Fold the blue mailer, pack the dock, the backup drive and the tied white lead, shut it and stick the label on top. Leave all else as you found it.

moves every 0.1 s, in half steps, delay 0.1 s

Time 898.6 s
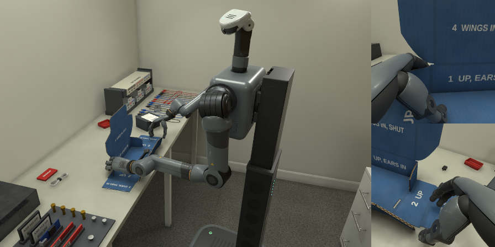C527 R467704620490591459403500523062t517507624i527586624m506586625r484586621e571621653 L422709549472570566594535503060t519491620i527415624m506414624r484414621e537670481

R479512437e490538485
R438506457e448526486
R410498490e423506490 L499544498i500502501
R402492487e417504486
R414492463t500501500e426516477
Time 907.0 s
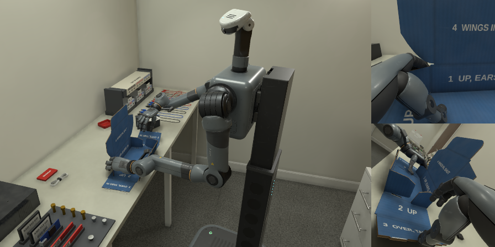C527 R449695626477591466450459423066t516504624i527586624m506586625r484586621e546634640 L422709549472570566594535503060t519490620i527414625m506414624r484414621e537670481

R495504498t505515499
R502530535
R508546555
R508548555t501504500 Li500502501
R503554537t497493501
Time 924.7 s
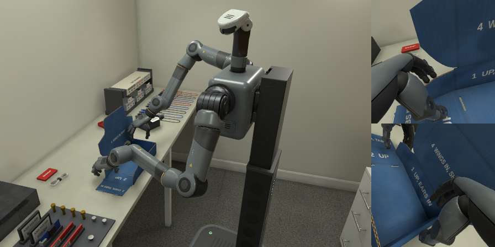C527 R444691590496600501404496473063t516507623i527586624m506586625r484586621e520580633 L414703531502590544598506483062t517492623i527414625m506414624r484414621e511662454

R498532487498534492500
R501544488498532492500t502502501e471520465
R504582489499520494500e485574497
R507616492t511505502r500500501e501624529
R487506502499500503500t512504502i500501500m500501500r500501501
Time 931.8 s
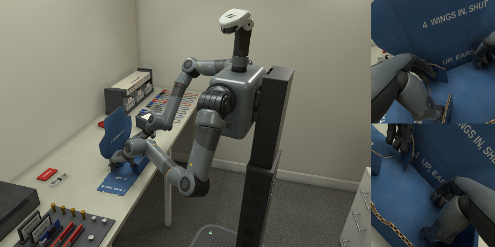C527 R441711580501600500400501504056t516513623i527588624m506583624r484587621e513602626 L431704543509593536596501473061t517492623i527414625m506414624r484414621e511661453

L526504516497500499500i500499500e489488483
L557500532493500499500e518508504
L543472527491500500500e510508511
L504440512490500503500e482496505
L493426499482500505500t501504500e463490503
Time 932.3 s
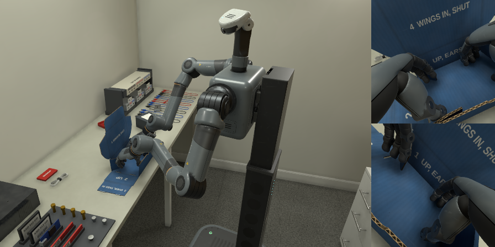C527 R442711580501600500400501504056t515512623i527587624m506583624r484587621e513602626 L439701547509594533596500473060t516490623i527414625m506414624r484414621e509659450

L504430494471500506500i500501500e460490509
L505456479474510511500t500501500e476482488
L493482463486524516500t500499500
L484498452493530517500
L483500448493532517500
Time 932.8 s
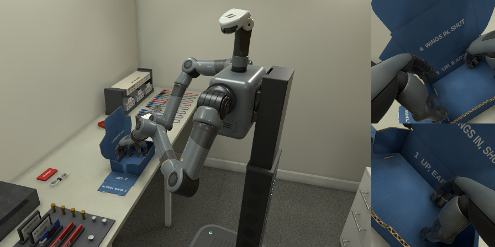C527 R442711580501600499400501504056t516512623i527587624m506583624r484587621e513602626 L439687542501599515594505466063t517494623i527414625m506414624r484414621e503654446

L484502450493532517500
L484502452495532516500
L483504453499532516500
L480508456503532514500
L476514461505532511500
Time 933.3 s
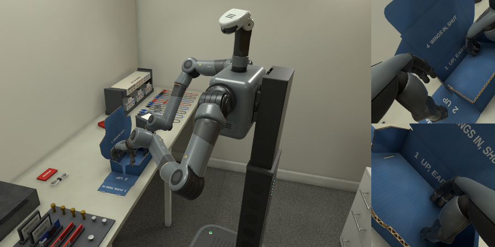C527 R442711580501600500400501504056t515512623i527587624m506583624r484587621e513602626 L435686528488599513578517439062t517493623i527414625m506414624r484414621e505641430

L474516466509532509500
L473518469513534507500
L471518470514534506500
L471516470513532509500
L471516470513530507500
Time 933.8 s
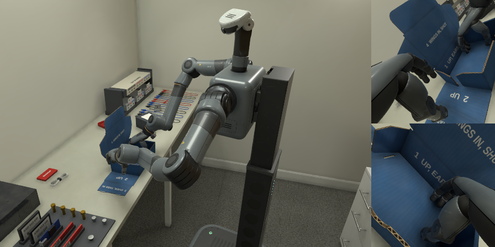C527 R442711580501600500400501504056t515512623i527587624m506583624r484587621e513602626 L430690519485596526553530420062t517493623i527414625m506414624r484414621e499620421

L469514466513528507500e430418525
L464512460513528509500
L475524463511534504500
L475534468504536500500
L478550475501534497500
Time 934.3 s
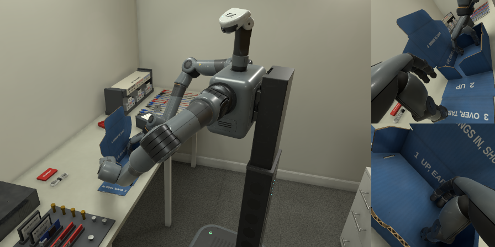C527 R442711580501600500400501504056t515512623i527587624m506583624r484587621e513602626 L423693509487591540525542413062t517493623i527414625m506414624r484414621e484603426

L483564480499528498500
L487560488499516498500
L493544499
L495526503
hold
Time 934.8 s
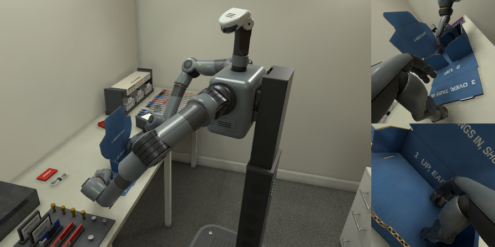C527 R442711580501600500400501504056t515512623i527587624m506583624r484587621e513602626 L420706505496590542508543410062t517493623i527414625m506414624r484414621e477614435

hold
L496502502
hold
L496504502
L496512502
L494518501
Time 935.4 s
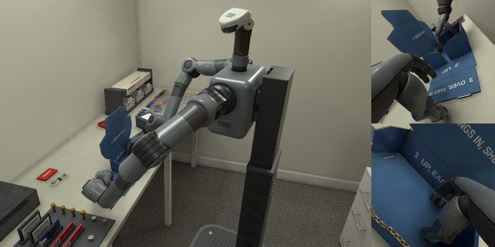C527 R442711580501600500400501504056t515512623i527587624m506583624r484587621e513602626 L420707505496591542508542410062t517493623i527414625m506414624r484414621e477614435

Lt499500500
L496514505
L496514505500500500500
hold
L496512506t498502501
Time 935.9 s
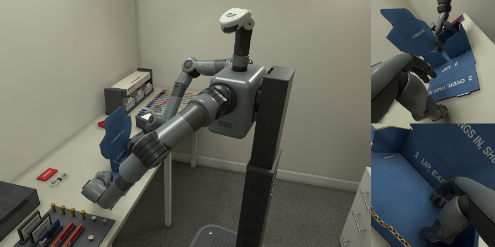C527 R442711580501600500400501504056t516513623i527587624m506583624r484587621e513602625 L420708504496591541508541409060t518491623i527414625m506414624r484414621e477615435

L497508513t498503501
L500504518t498503500
R509536504 L501506524t498502500
L501508524
L502508526
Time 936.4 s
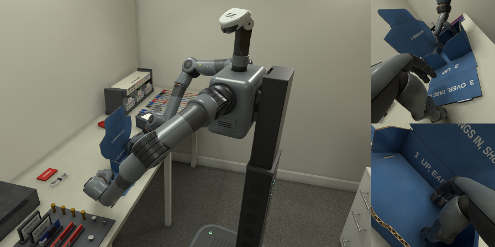C527 R442711580501600499400501504056t516513623i527587624m506583624r484587621e513602626 L420707508496591541508541409063t515494624i527414625m506414624r484414621e477615435

L502508526t501499500
R508536503 L502508526
L503508523t502498500
L501508515t502499500
Lt503498500
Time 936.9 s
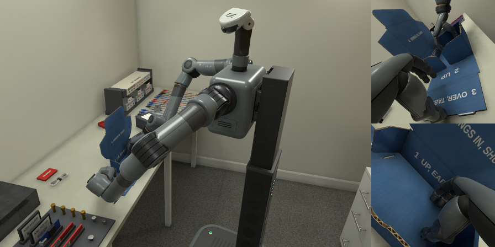C527 R442711580501600500400501504056t516512623i527587624m506583624r484587621e513602626 L422707512495591541508541409064t514495623i527414625m506414624r484414621e476615436

Lt504497500
Lt504496500
hold
Lt504495501
R510536502 L500508509t505495501
L499508512t505494501
L500508513
R511536504 L501508515t505493501
Lt506492501
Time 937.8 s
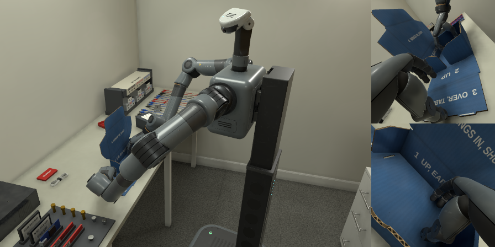C527 R442711580501600500400501504056t515512623i527587624m506583624r484587621e513602626 L422707513495591541507541409065t515496623i527414625m506414624r484414621e476615436

Lt506490501
hold
Lt506488500
hold
L502508513t507487500
L502496513t507487500
L503484514t507486500
L503470519
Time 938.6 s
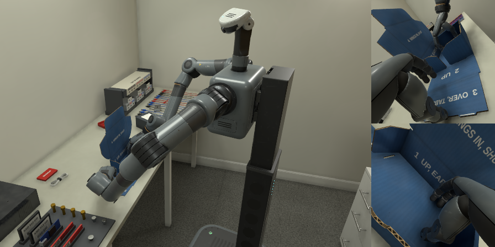C527 R442711580501600500400501504056t515512623i527587624m506583624r484587621e513602626 L422707513495591540507541409065t516496623i527414625m506414624r484414621e476615435

L506462524t507485500
L507460532t507484500
L507464537t507483500
L510468542t507482500
L507478537t507481499
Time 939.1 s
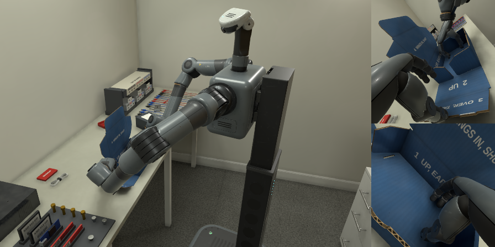C527 R442711580501600500400501504056t515512623i527587624m506582624r484587621e513602626 L422697516495591540507541409066t516496623i527414625m506414624r484414621e477608433

L499506503
L490534467t506485499
L484548446t504491500
L483550448t502496500
R508536503 L486552469t498504501
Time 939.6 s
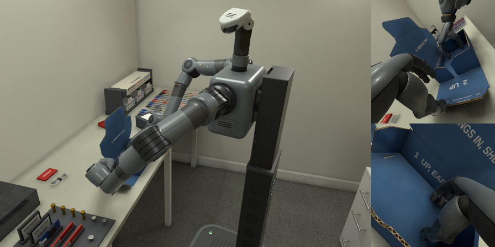C527 R442711580501600500400501504056t515513623i527587624m506583624r484587621e513602626 L422698512496591541507541409049t522480623i527414625m506414624r484414621e477608432

L495552494t495512501
L500534518t495512500e491520513
L504514534t497509500
L505504540
L507498541
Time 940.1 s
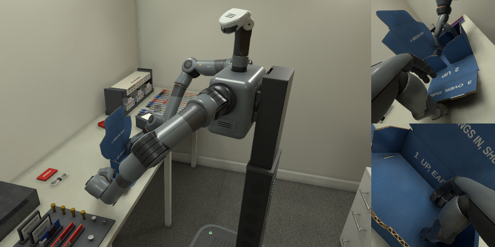C527 R442711580501600500400501504056t515512623i527587624m506582624r484587621e513602626 L421707511496591542508542410060t517491624i527414625m506414624r484414621e476615435

L507476532
L510454529
L512442532t500498500
L516440544
L521442554499496498500t500498500
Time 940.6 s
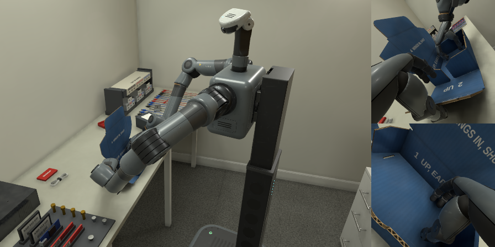C527 R442711580501600500400501504056t515512623i527587624m506582624r484587621e513602626 L425698519496591542508542410063t516494624i527414625m506414624r484414621e477609433

L527448562499492498500t501498500
L533454569502490499500t502497500
R511536504 L534462575504488500500
L535474581504484500500
L535486581504482500500t502498500
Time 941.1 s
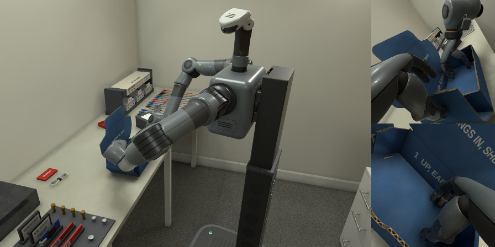C527 R442711580501600500400501504056t515512623i527587624m506582624r484587621e513602626 L433684535492590542514543411062t516493623i527414625m506414624r484414621e479606430

L527498571503476501500
L516508554500470500500
L506518535494466496500t502499500
L501524524488466495500
L497528521485468492500
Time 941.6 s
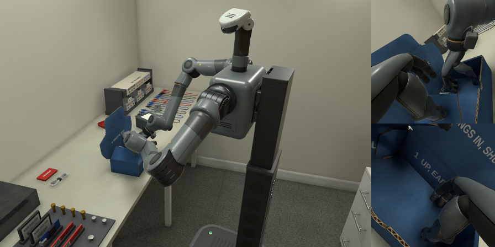C527 R442711580501600500400501504056t515512623i527587624m506582624r484587621e513602626 L440682551483590539535543417061t516492623i527414625m506414624r484414621e489630432

L495528521483470488500
L493530517482470487500t502499501
L493532513481472485500
L493532508480474483500t502500501
L493530508480476483500
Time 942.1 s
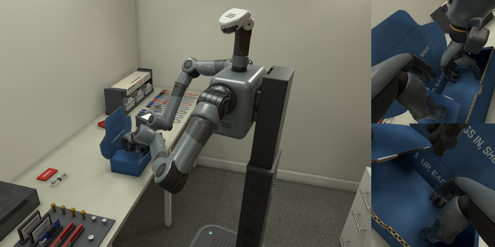C527 R442711580501600500400501504056t515512623i527587624m506583624r484587621e513602626 L440687554484597520560525424060t517491624i527414625m506414624r484414621e492644442

L492520506488486490500
Lt501502500
R510536502
L496506500t500502499
L496506500496498497500
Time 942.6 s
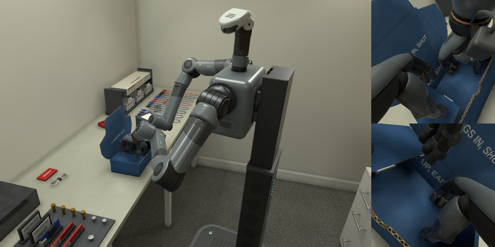C527 R442711580501600500400501504056t515512623i527587624m506583624r484587621e513602626 L440691555490599510570514430060t518491624i527414625m506414624r484414621e490647447

L498508496490490489500t500503499
L504510494485482483500t499504500
L511510490481482480500
L519510488483486480500
L534510487487492484500t499501500
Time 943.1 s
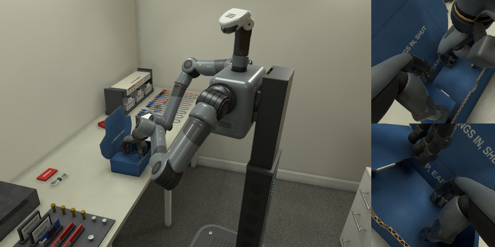C527 R442711580501600500400501504056t515512623i527587624m506583624r484587621e513602626 L442692552500600500577500437063t518493623i527414625m506414624r484414621e488648450

L541516488492496488500t499499500
L526532494500498500500t500498500
L502546499507500510500
L479550499507502510500t500499500
L467542497505502506500
